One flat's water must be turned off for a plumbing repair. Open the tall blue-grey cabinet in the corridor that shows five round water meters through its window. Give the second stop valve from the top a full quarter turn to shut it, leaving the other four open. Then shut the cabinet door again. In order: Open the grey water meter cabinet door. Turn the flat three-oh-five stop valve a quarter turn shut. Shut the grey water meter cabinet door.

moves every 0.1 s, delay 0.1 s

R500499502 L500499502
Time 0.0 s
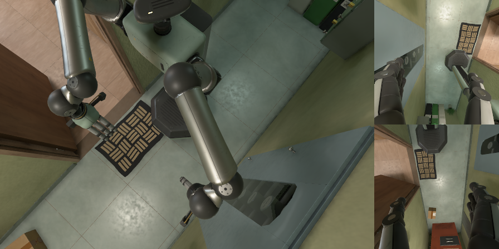C578 R410709298500600501576500435126t500425645i523574647m500574647r477574647e408641379 L505706234499600500424499565126t500576645i523426647m500426647r477426647e492638311

Li500498499r500498499
Li500490495r500490495
Li500486493r500486493
Li500480489r500480489
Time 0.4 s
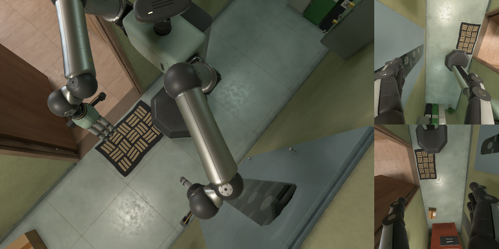C578 R410709298500600501576501435126t500425645i523574647m500574647r477574647e408641379 L505706233499600500424499565126t500576645i523418643m500426647r477418643e492638311

Li500485491r500485491
Li500487491r500487491
Li500491492r500491492
hold
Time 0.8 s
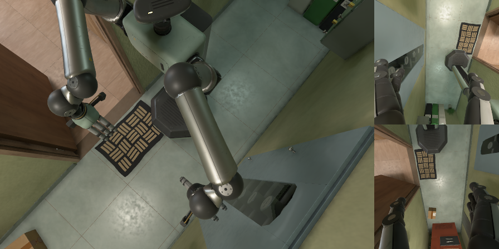C578 R410709298500600501576501435126t500425645i523574647m500574647r477574647e408641379 L505706233499600500424499565126t500576645i523401632m500426647r477401632e492638311

Li500496497r500496497
R495500500497498497500t500503500i500496500m500496500r500496500 L502508502501501499500t500496500m500504500e497503496
R488499496493495493500t500507500i500493500m500493500r500493500 L505522502503503497500t500493500m500508500e490507492
R481498492491493490500t500510500i500490500m500490500r500490500 L507537502505506495500t500490500m500510500e481515483
